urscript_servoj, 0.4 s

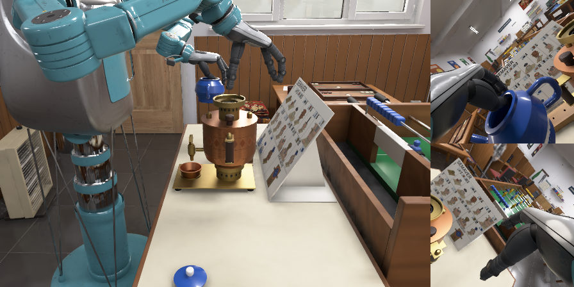R joints 71 60 -55 112 65 -69 28, 529 -260 360, 8 3 -100, 94 34 9, 96, tips 15 -12 123, 24 103 125, 6 106 126. L joints 76 44 -104 139 -3 -94 99, 443 140 265, 46 0 -89, -89 1 -46, 0, tips 15 -42 124, 24 -56 125, 5 -56 124. Torso joints 344. Base. Camera 471 -1015 529, -4 92 -40, 100 4 -1
servoj([1.2450, 1.0550, -0.9627, 1.9469, 1.1353, -1.2008, 0.4832]) # right
rq_move(0) # right
set_thumb([0.015, -0.012, 0.123]) # right
set_index([0.024, 0.103, 0.125]) # right
set_middle([0.006, 0.106, 0.126]) # right
servoj([1.3315, 0.7749, -1.8172, 2.4213, -0.0597, -1.6340, 1.7307]) # left
rq_move(255) # left
set_thumb([0.015, -0.042, 0.124]) # left
set_index([0.024, -0.056, 0.125]) # left
set_middle([0.005, -0.056, 0.124]) # left
set_torso([0.344])
set_base([0.000, 0.000, 0.0000])

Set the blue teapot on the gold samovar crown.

servoj([1.2446, 1.0532, -0.9643, 1.9468, 1.1328, -1.2006, 0.4830]) # right
set_thumb([0.015, -0.013, 0.123]) # right
set_index([0.024, 0.105, 0.124]) # right
servoj([1.4222, 0.4821, -1.6583, 2.2984, 0.1621, -1.7941, 1.6703]) # left
set_thumb([0.019, -0.067, 0.112]) # left
set_index([0.021, -0.046, 0.121]) # left
set_middle([0.005, -0.046, 0.120]) # left
set_base([0.000, 0.000, 0.0001])
